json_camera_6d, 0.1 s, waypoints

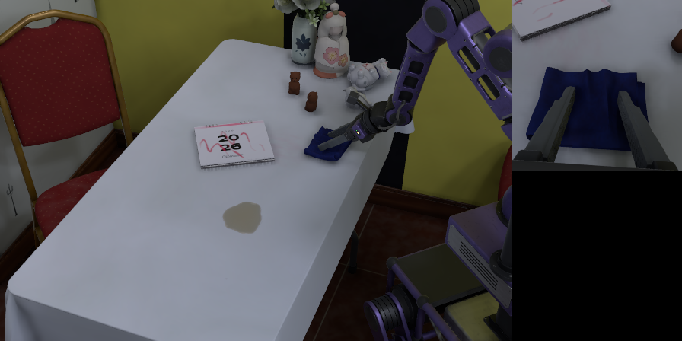R 193 -80 2096, -66 29 69, 48 -55 69, 52. Camera 2003, -1 -79 -62
{"arm": {"position": [0.193, -0.080, 2.096], "rotation": [-0.579, -0.785, -0.223, 0.475, -0.547, 0.689], "gripper": 0.052}}

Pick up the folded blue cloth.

{"arm": {"position": [0.195, -0.076, 2.096], "rotation": [-0.586, -0.782, -0.213, 0.476, -0.545, 0.690], "gripper": 0.041}}
